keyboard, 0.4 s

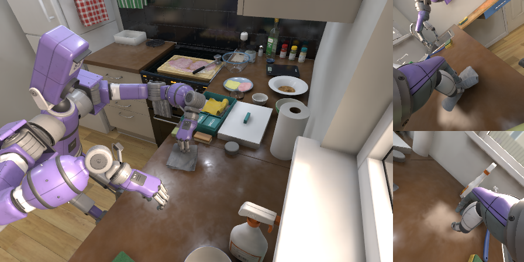R -159 621 386, 9 100 -2, 98 -9 -20, 28, tips 15 25 124, 21 69 125, 4 69 125, -13 69 121. L -88 704 682, -3 99 -13, 37 13 92, 0, tips 16 -37 125, 22 -50 126, 5 -48 126, -12 -47 121. Base. Camera 754, -3 66 75, 100 5 0

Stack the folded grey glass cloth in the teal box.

L> a2 r34 s4 i2 q3 l1
